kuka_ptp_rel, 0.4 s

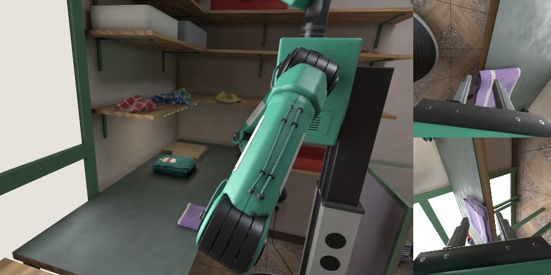R joints 34 11 -128 104 -37 -102 29, 269 22 840, 87 18 -46, -47 -2 -88, 52. L joints 21 50 -95 124 -16 -68 10, 298 163 836, 53 -14 -84, 85 4 53, 42. Torso joints 827. Base. Camera 124 867 1387, 28 -92 -28, -95 -31 5

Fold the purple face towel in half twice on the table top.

R: PTP_REL {A1 0.02, A2 0.01, A3 0.02, A4 -0.02, A5 0.03, A6 0.05, A7 0.01}
L: PTP_REL {A1 -7.49, A2 -1.77, A3 -2.01, A4 -2.30, A5 -23.02, A6 -4.64, A7 6.17}
L: GRIP(50.3)
